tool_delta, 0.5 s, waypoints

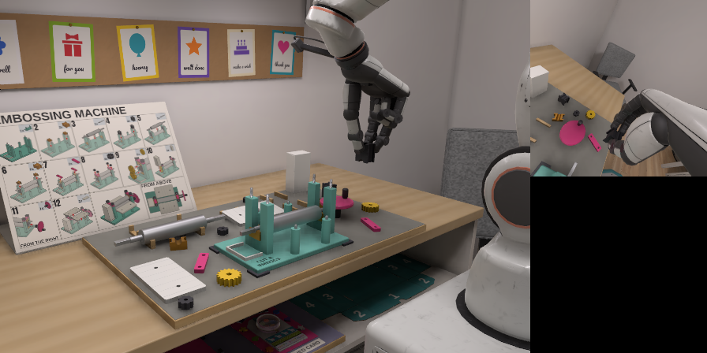R 219 202 1004, 1 100 1, 80 -2 60, 18, tips 21 47 176, 33 86 178, 8 86 178, -14 61 79, -31 60 72. Base. Camera 415, 0 27 96, 100 -2 0

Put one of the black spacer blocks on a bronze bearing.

R530407521502500497485t502518495i499490497m500491497r500500500l501499500 B500500500
